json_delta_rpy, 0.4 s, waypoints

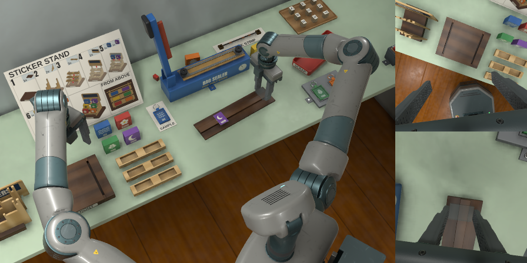R 450 -682 31, 0 0 -100, -92 39 0, 50. L 707 33 316, 0 0 -100, 0 -100 0, 128. Base. Camera -68 513 1692, 31 -46 -83, -83 -55 -1

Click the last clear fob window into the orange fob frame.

{"right": {"position": {"x": -1.5, "y": -0.2, "z": -0.8}, "rotation": {"roll": 0.1, "pitch": 0.1, "yaw": 0.0}, "grip": 0.37}, "left": {"position": {"x": 0.1, "y": 0.0, "z": -0.1}}, "base": {"forward": 0.0, "left": 0.1, "turn_left": 0.0}}
